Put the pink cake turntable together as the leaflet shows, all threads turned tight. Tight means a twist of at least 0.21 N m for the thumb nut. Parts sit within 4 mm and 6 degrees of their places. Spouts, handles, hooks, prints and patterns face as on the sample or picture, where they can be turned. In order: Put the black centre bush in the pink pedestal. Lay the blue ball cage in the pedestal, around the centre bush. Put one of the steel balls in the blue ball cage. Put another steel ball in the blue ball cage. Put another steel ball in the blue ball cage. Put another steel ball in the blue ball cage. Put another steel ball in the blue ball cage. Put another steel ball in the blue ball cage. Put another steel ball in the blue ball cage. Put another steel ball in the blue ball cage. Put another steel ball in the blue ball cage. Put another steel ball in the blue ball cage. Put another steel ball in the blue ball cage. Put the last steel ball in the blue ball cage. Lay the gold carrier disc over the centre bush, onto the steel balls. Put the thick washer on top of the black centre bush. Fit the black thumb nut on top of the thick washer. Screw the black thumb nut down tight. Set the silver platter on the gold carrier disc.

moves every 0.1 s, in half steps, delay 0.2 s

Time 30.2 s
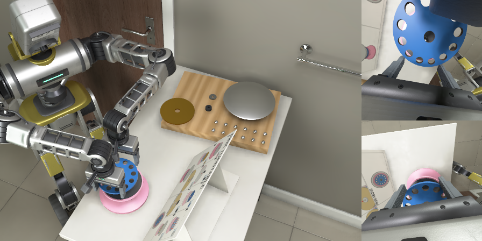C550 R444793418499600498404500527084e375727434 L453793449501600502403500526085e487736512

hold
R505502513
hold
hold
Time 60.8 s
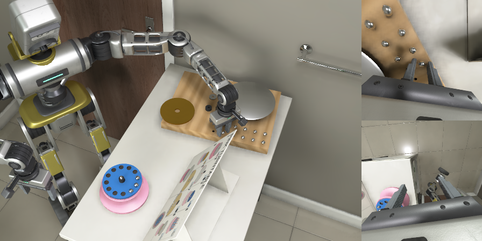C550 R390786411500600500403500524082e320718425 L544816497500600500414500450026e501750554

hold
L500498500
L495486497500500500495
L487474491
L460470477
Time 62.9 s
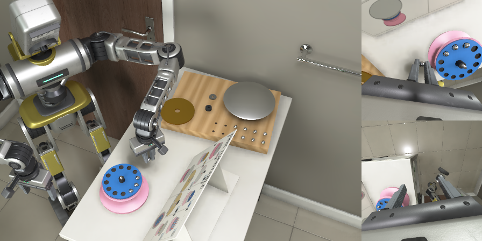C550 R390786411500600500403500524082e320718425 L471798452500600500414500450014e494739523

L469514481e486504475
L489512492
hold
hold
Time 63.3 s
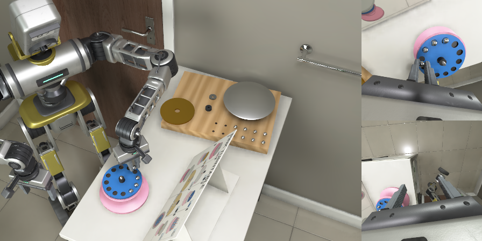C550 R390786411500600500403500524082e320718425 L461800445500600500414500450014e488738512

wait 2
L500510500
L502520501
L502524501
L500520500
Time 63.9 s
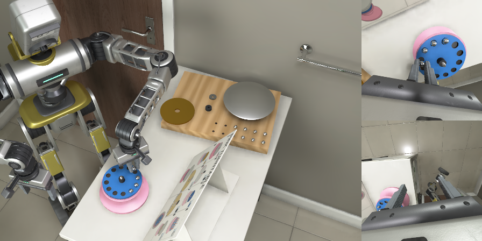C550 R390786411500600500403500524082e320718425 L461802445500600500414500450014e488739512

L500514500
L500508500500500500510
L500504500500500500508
hold
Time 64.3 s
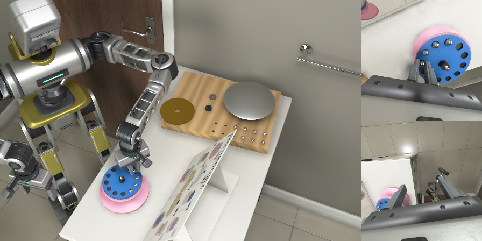C550 R390786411500600500403500524082e320718425 L461806445500600500414500450014e488741512

hold
L500496500
L503484502
L513472506
L540466523
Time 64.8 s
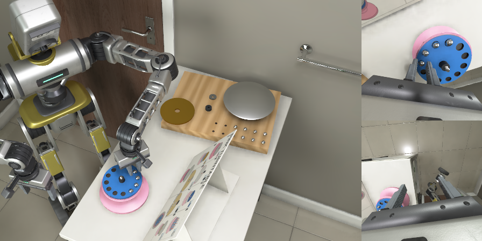C550 R390786411500600500403500524082e320718425 L461806445500600500414500450022e488742512

L568470543500500500506
L585486553e534494570
L592502557e531502571
L593510559e526508570
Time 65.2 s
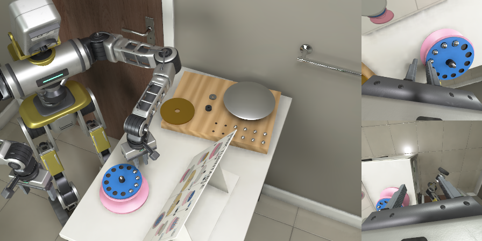C550 R390786411500600500403500524082e320718425 L469799450500600500414500450027e492739519

L594512557e521512567
L594512557e517510563
L593512559e513512558
L593512559e509510553
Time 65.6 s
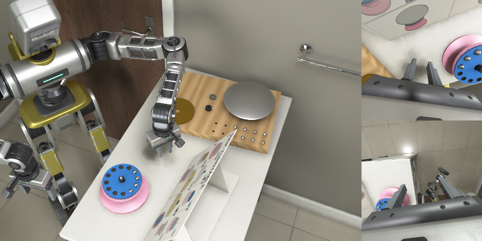C550 R390786411500600500403500524082e320718425 L490800463500600499413499450028e498741535

L594512557
L593510556
L592512558
L593512559
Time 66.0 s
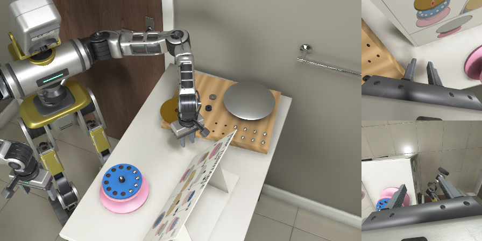C550 R390786411500600500403500524082e320718425 L513803477500600499413499450028e500744550

L594510557
L594510557e500504510
L592512557e500502503
L591510555e500506493
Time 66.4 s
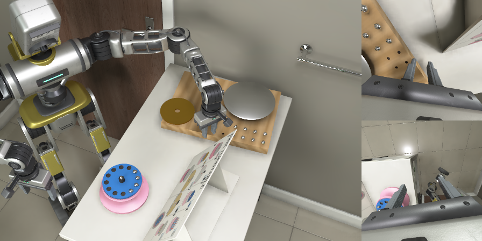C550 R390785411500600500403500524082e320718425 L531806489500600500414499450028e500746554

L585510550e501506478
L562508537
L540502523
L517502510
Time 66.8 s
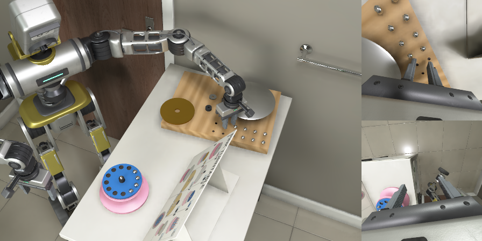C550 R390786411500600500403500524082e320718425 L551808501499600500414499450028e501747552

L505502503
hold
hold
hold
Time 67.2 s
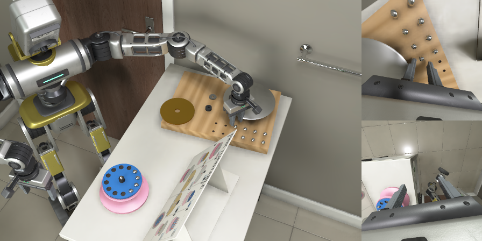C550 R390785411500600500403500524082e320718425 L556809504500600500413500450028e500748550

L501512498
L501524498
L501530498
L501528498
L500522500
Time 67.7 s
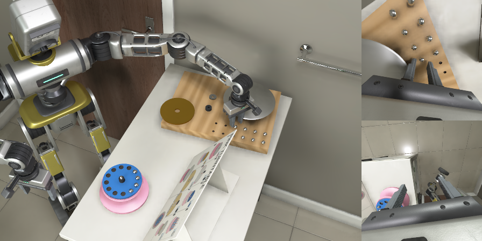C550 R390786411500600500403500524082e320718425 L556811504500600500414500450028e501749549

L500512500
hold
hold
L500500500500500500483
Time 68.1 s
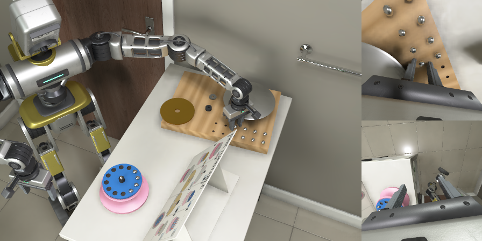C550 R390786411500600500403500524082e320718425 L557816504500600500414500450028e501751549

hold
hold
hold
L498498499500500500495
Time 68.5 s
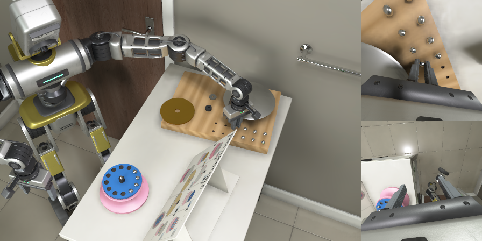C550 R390786411500600500403500524082e320718425 L556816504500600500414500450015e501751549

L492480497
L483462490
L454454475
L426458460
L409470452
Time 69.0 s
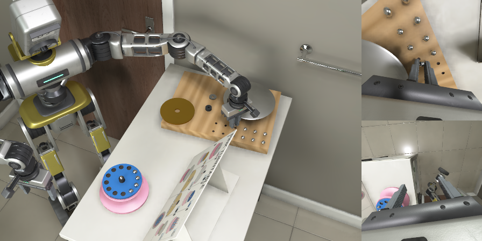C550 R390786411500600500403500524082e320718425 L551809501500600500414500450014e501748552

L404484449e499486512
L402490448e499486502
L400490447e500488490
L402490448
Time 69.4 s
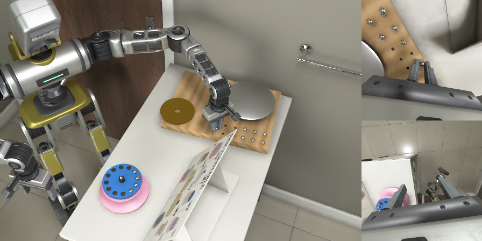C550 R390785411500600500403500524082e320718425 L534805492501600500414500450014e500746556

L402490448
L402490448
L403490446e497486456
L403490446
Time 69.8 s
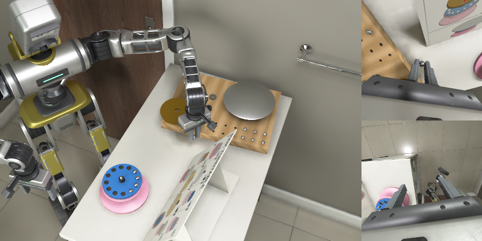C550 R390786411500600500403500524082e320718425 L512803480500600500414500450014e500744552

L404490449
L404490449
L403490446e485484435
L402490448
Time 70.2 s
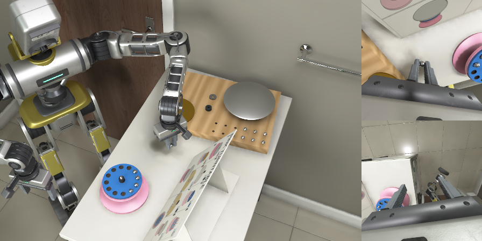C550 R390786411500600500403500524082e320718425 L490800469500600500414500450014e499741542

L404490449
L404492449
L408496450
L430508460e470498442
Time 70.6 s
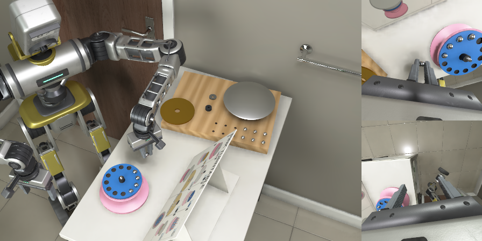C550 R390786411500600500403500524082e320718425 L469798457500600500414500450014e495738527

L454516475e479500463
L479512488e490502483
L495506497
hold
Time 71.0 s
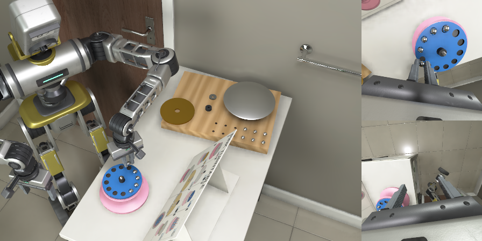C550 R390786411500600500403500524082e320718425 L455800450500600500414500450014e489738514

hold
hold
L502510501
L502520501
L500522500
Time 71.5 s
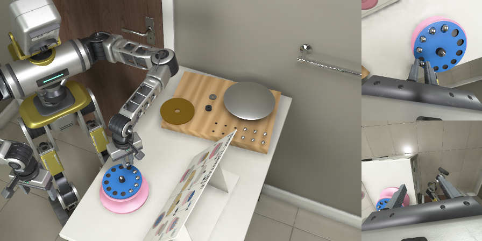C550 R390786411500600500403500524082e320718425 L455800449500600500414500450014e488738513

L500520500
L500514500
L500508500500500500510
L500504500500500500508
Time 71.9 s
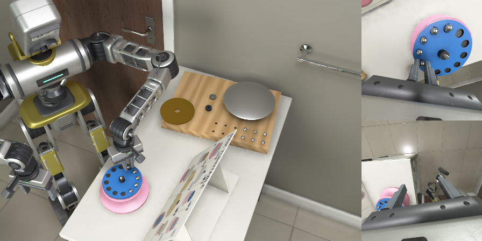C550 R390786411500600500403500524082e320718425 L455805450500600500414500450014e489740513

hold
hold
L500498500
L502488501
L509476504
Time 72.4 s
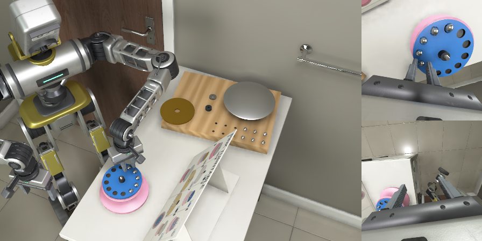C550 R390786411500600500403500524082e320718425 L455806449500600500414500450022e489741513

L533468516
L559466527500500500506
L584480537e529492560
L596500544e530502568
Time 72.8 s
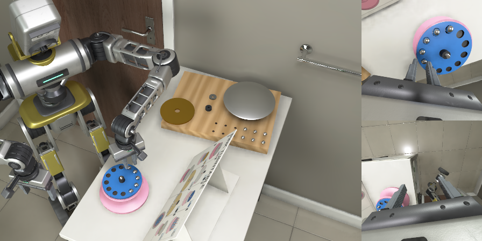C550 R390786411500600500403500524082e320718425 L458801451500600500413500450022e490739516

L600510546e526506567
L600512546
L601510544
L601512544
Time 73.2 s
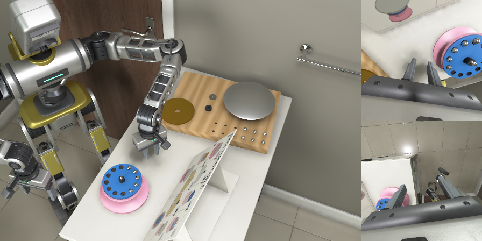C550 R390786411500600500403500524082e320718425 L478800460500600500414499450028e496739530

L601512544
L600512546e507506539
L600512546
L598512545
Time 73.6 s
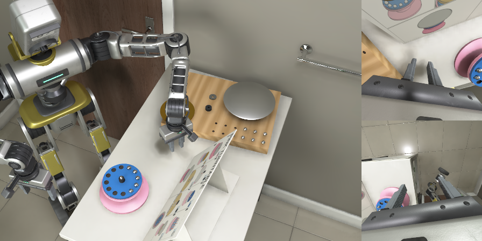C550 R390785411500600500403500524082e320718425 L503803471499600500414499450028e500743544

L600514546
L601512544
L601510544
L599510543e500504490
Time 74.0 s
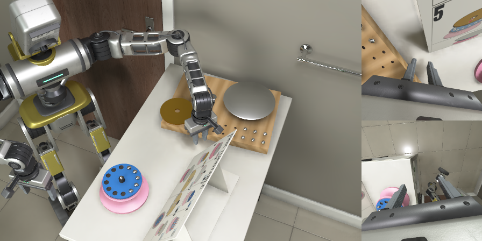C550 R390786411500600500403500524082e320718425 L526805482499600500414499450028e500746549

L590510542e501502478
L579510534
L557506523
L534504514
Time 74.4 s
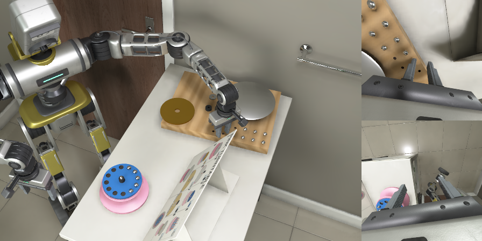C550 R390786411500600500403500524082e320718425 L544808490499600500414499450028e500746547

L515502506
L506500502
hold
hold
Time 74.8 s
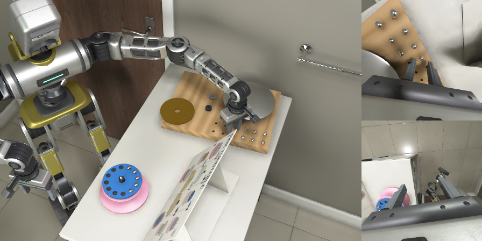C550 R390785411500600500403500524082e320718425 L553809494499600500414499450028e500748543

hold
L501512498
L501524498
L501530498
L503530500
